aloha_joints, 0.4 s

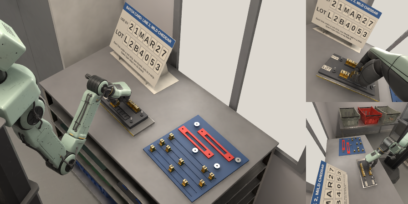R joints 8 7 125 -5 -94 24, 577 -54 879, 8 17 -98, 87 -49 -1, 2, tips 20 40 148, 22 68 150, 8 54 75, -13 52 67. Torso joints 587. Camera -517 -743 2249, 62 28 -73, 42 -91 0
[0.134, 0.117, 2.187, -0.084, -1.649, 0.414, 0.02, 0.020, 0.040, 0.148, 0.022, 0.068, 0.150, 0.008, 0.054, 0.075, -0.013, 0.052, 0.067, 0.587]

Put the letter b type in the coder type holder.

[0.128, 0.085, 2.143, -0.087, -1.575, 0.425, 0.00, 0.021, 0.051, 0.146, 0.024, 0.057, 0.147, 0.008, 0.054, 0.075, -0.013, 0.052, 0.067, 0.587]
